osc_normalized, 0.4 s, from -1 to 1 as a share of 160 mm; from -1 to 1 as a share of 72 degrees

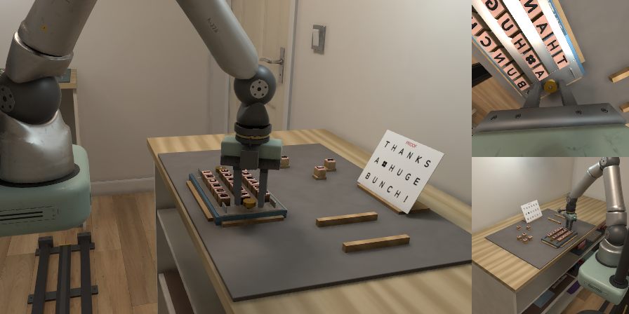R 434 -181 48, 0 1 -100, 89 -45 0, 35. Base. Camera 137 -979 411, 30 90 -31, 95 -31 3

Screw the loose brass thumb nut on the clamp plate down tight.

[0.001, 0.001, 0.000, -0.002, 0.000, 0.621, 0.43, 0.000, 0.000, 0.000]
